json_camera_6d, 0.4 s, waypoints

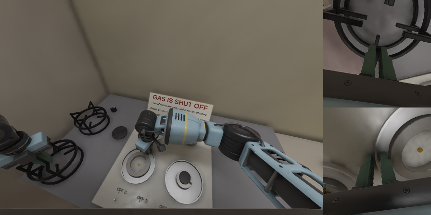R -62 213 546, -3 75 66, -53 54 -65, 14. L -441 205 423, 0 72 69, 76 -45 47, 8. Base. Head 0 44. Camera 553, 0 -73 -69
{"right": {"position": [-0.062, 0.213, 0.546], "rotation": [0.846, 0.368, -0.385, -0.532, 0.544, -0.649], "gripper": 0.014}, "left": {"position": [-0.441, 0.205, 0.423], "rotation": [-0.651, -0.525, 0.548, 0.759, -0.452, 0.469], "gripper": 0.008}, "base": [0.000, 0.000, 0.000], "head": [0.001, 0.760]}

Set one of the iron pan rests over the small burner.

{"right": {"position": [-0.058, 0.200, 0.532], "rotation": [0.852, 0.359, -0.382, -0.523, 0.537, -0.661], "gripper": 0.054}, "left": {"position": [-0.435, 0.194, 0.412], "rotation": [-0.645, -0.524, 0.556, 0.764, -0.452, 0.461], "gripper": 0.000}, "base": [0.000, 0.000, 0.000], "head": [0.001, 0.754]}
